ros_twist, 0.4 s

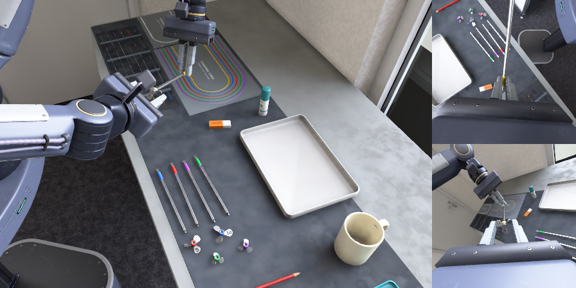R 457 237 287, 10 90 -42, 81 -32 -49, 35. L 476 408 216, -4 -42 -90, -99 11 0, 7. Camera 690 -293 777, -12 65 -75, 98 20 1

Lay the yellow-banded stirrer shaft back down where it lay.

right_twist: {linear: {x: 0.001, y: 0.001, z: -0.002}, angular: {x: -0.19, y: -1.39, z: 0.65}}
right_gripper: {position: 0.029}
left_twist: {linear: {x: 0.000, y: 0.000, z: 0.000}, angular: {x: 0.00, y: 0.00, z: 0.00}}
left_gripper: {position: 0.000}
